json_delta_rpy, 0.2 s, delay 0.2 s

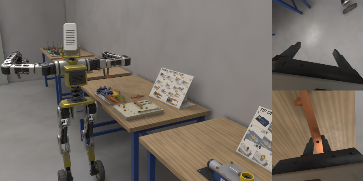R 319 -410 997, 0 0 -100, 13 99 0, 26. L 433 382 1060, 19 -17 -97, -76 60 -26, 110. Base. Camera -2207 502 1664, 85 -43 -30, -45 -89 0

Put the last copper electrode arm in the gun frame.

{"right": {"grip": 0.00}, "base": {"forward": 0.9, "left": 0.0, "turn_left": 0.0}}
